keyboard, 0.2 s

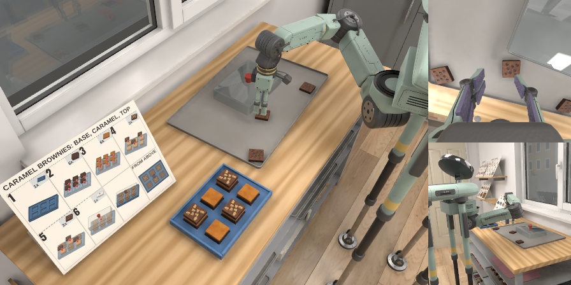R 169 898 1002, 0 100 -1, 30 1 96, 60. Base. Camera 989, 0 74 67, 100 0 0

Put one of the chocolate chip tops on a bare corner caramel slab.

> d8 f7 w21 q1
